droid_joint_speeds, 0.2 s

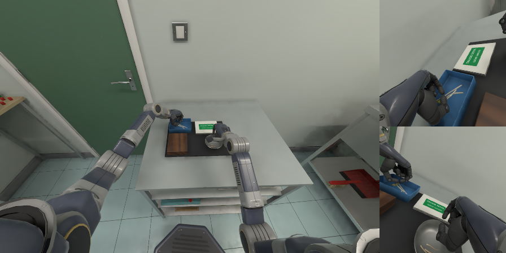R joints -4 17 -5 95 5 -53 10, 591 -96 62, 33 23 -91, 94 2 35, 3, tips 17 34 106, 18 60 108, 7 43 72, -10 41 65, -22 40 57. L joints 19 56 -45 48 58 -54 -22, 692 116 39, 4 -18 -98, -86 50 -13, 0, tips 18 -35 106, 19 -54 108, 7 -44 68, -10 -41 60, -22 -41 54. Torso joints 573. Base. Camera 114 6 615, 69 5 -72, 7 -100 0

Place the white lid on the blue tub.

[0.36, 0.81, 0.19, -0.86, 1.05, -0.52, -0.51, 0.94, 0.000, 0.000, 0.000, 0.000, 0.000, 0.000, -0.002, 0.000, 0.007, 0.000, 0.000, 0.000, -0.001, 0.000, 0.005, -0.06, 0.09, -0.13, 0.35, -0.54, -0.17, 0.93, 0.94, 0.000, 0.006, 0.000, -0.002, -0.016, 0.000, 0.000, 0.000, 0.007, 0.000, 0.005, 0.015, -0.002, 0.000, 0.015, 0.000, 0.000, 0.000, 0.00]
